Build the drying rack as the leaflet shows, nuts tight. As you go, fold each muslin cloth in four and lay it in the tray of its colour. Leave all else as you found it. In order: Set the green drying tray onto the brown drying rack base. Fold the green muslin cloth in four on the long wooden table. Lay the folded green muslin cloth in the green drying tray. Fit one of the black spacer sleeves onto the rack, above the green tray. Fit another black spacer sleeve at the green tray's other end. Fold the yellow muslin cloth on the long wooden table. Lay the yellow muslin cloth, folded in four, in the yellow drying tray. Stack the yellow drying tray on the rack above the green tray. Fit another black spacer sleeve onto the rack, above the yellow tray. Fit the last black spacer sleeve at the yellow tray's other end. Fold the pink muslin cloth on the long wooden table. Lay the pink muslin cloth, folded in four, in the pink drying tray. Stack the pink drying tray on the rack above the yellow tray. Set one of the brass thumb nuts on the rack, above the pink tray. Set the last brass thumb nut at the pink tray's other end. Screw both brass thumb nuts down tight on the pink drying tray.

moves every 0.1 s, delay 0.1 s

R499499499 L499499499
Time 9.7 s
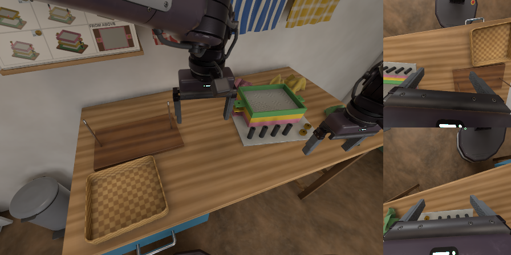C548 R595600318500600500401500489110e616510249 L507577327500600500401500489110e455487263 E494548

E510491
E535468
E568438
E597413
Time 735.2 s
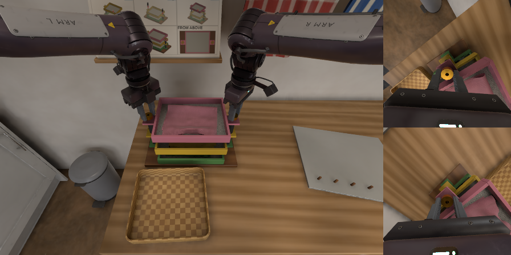C547 R538603359500600500436500423030e578519296 L462603358501600500564499577029e424513294 E500547

hold
R500500498501497500500 L500499499500496500500
R500500498501481500500 L500499499500480500500
R500499498500463500500 L500500499500463500500
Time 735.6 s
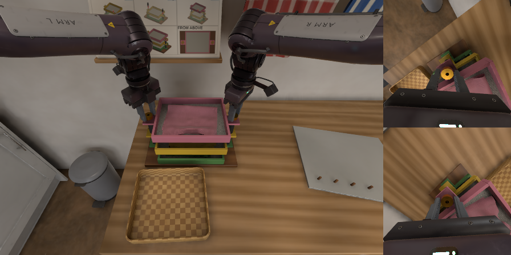C547 R538604359500600501441501420033e578518296 L462603358500600500559500581033e424513294 E500547

R500499499500455500500e490491498 L499500499500456500500
R500500499500454500500 L499500499500454500500
R500499498500454500500e493496500 L500500498500454500500
R500499498500454500500 L500499498500454500500e503503503
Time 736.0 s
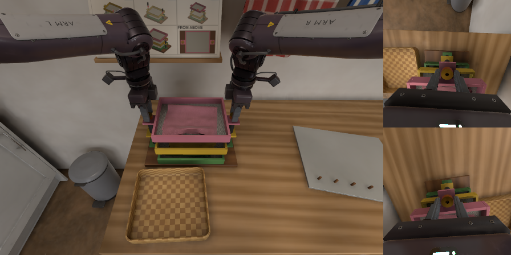C547 R538603359500600500504500400033e577514295 L462603358500600500496500600033e422517295 E500547

R501500499500455499500e496502502 L500499499500454500500
R500499499501458500500 L500499499500458500500e505500502
R500500499500474500500 L500500499500474500500
R500499498500490500500 L500499498500491500500
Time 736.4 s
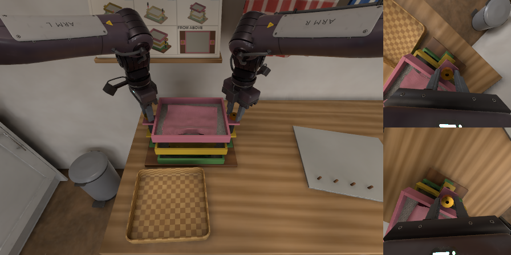C547 R538603359500600500558501419033e576513294 L462603358500600500441500581033e421518296 E500547

R500499498
R500499499500501500484 L500499499500500500484
hold
hold
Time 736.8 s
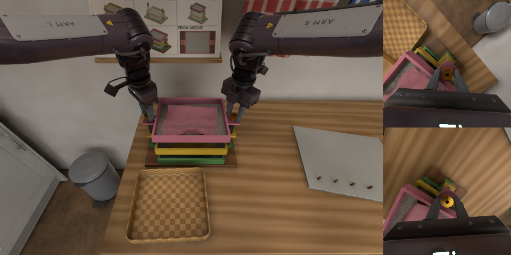C547 R538604359500600500565500424033e575513294 L462603359500600500435500576033e422518296 E500547

hold
R500499499501503500500 L500499498500503500500
R500499499501519500500 L500500498500519500500
R500499499500536500500 L500500498500537500500e508493498
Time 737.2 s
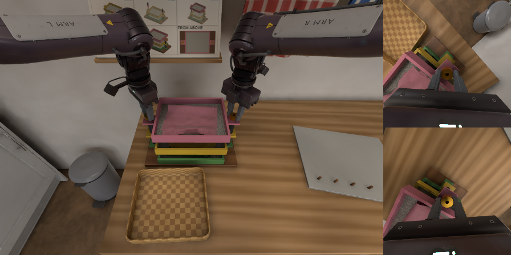C547 R538604359500600500563500423027e576513294 L462603359500600500436500577029e422518296 E500547

R500499499500544500500 L500500498500545500500
R500499499500546501500 L500500498500546500500
R500499499500546501500 L500500498500546500500e505498501
R500499499500546500500e498504503 L500500498500545500500
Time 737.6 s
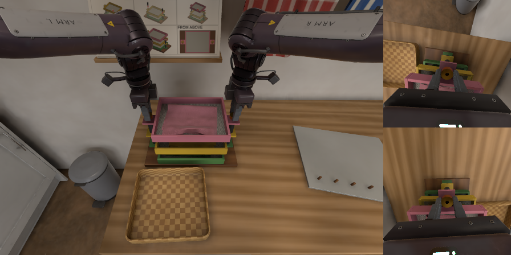C547 R538603359500600500498500400027e578517296 L462603358501600500502500600029e424514294 E500547

R500499499500546500500 L500500498500545500500e504501502
R500499499500542500500e496500501 L500500498501543500500e502504503
R500499499500527500500 L500500498500527500500
L500500498500509500500
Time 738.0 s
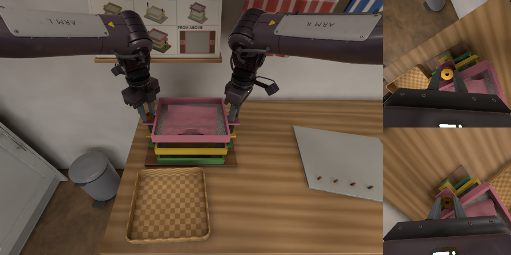C547 R538603358500600500439500421027e578518296 L462603358500600500561500579029e424514294 E500547

hold
L500500499500500500500
hold
R500499499501500500510 L500500499500500500510
R500499499501500500506 L500500498500500500504
hold
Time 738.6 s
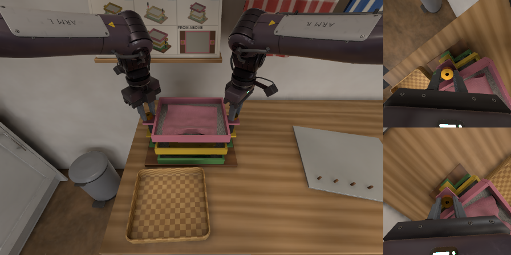C547 R538603359500600501436500423027e579518296 L462603359500600500564500577029e424514294 E500547

hold
L500499499
hold
R500500498500497500500 L500499499500496500500
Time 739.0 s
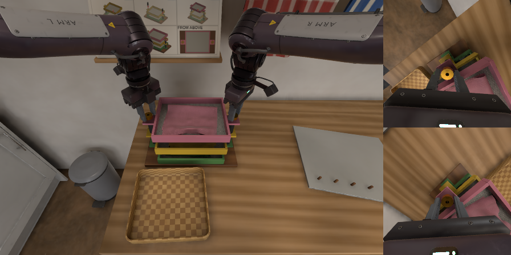C547 R538603359500600501436501423033e579518296 L462603358500600500564500577033e424514294 E500547

R500500498500480500500 L500499499500480500500
R500500499500463500500e491492499 L499499499500464500500
R500499499500456500500 L499499499500456500500
R500498498500454499500 L500499498500454500500
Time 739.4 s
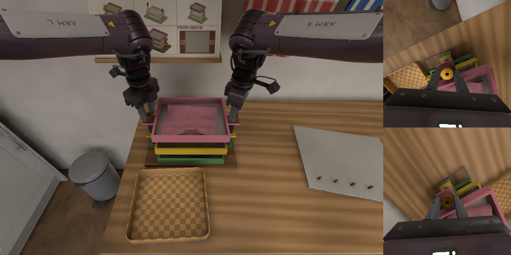C547 R538604359500600501461500408033e578516296 L462603358500600500539500592033e423516295 E500547

R500500498500454499500e494499501 L500499498500454500500e500509504
R500500499500454500500 L500500499500454500500e502503502
R501500499500455500500e497502502 L500499499500454500500e503502502
R500499498500458500500 L501499498500458500500e504501502
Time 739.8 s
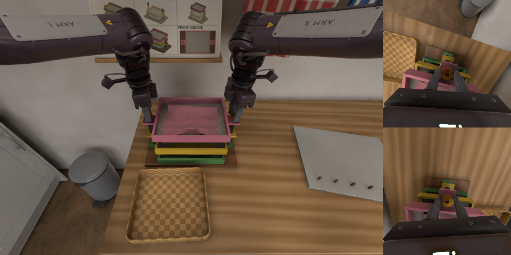C547 R538604359500600500529500404033e576514295 L462603358500600500471500596033e422519296 E500547

R500500498500474500500e498504503 L500499498500474500500
L500499499500491500500
R501499499500499500500
R500499499500500500484 L500500499500500500484
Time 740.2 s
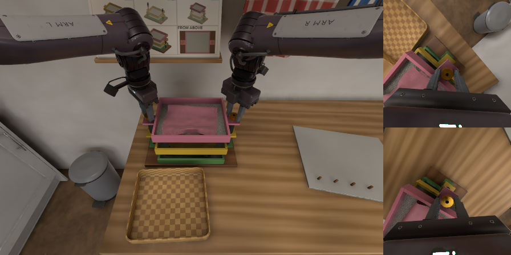C547 R538604359500600500565500424033e576514295 L462603358500600500435500576033e421519296 E500547

hold
L500499498
hold
hold
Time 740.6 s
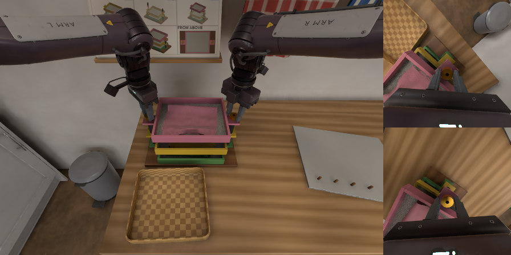C547 R538604359500600500565500424033e576514295 L462603358500600500435500576028e421519296 E500547

R500499499
R500499499501503500500 L500499498500503500500
R500499499501519500500 L500499498500520500500
R500499499500537500500 L500499498500537500500e508493499
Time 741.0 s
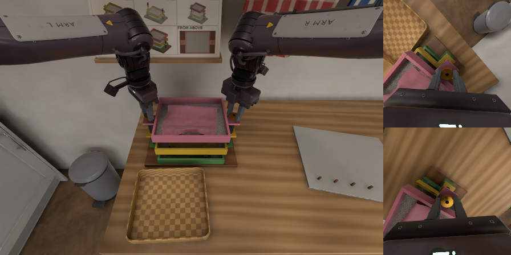C547 R538604358500600500563500423029e576514295 L462603358500600500436500577027e421519296 E500547

R500499499500544501500 L500499498500544500500
R500499499500546501500 L500499498500546500500
R500499499500546500500e499507504 L500499498500546500500
R500499499500546500500e496502502 L500499498500546500500e505498500
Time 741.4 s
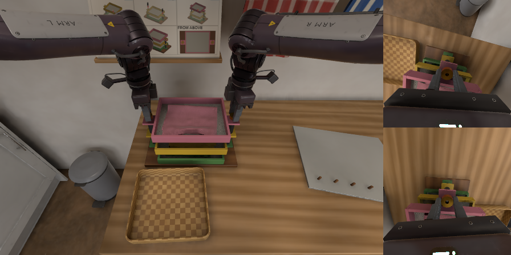C547 R538604358500600500516500401029e578519296 L462604358500600500484500599027e423515294 E500547

R500499499500546500500e496501502 L500499498501546500500e503503502
R500499499500543500510e496501501 L500499498500542500510
R500499499500526500505 L500499498500526500506
R500499499501509500500
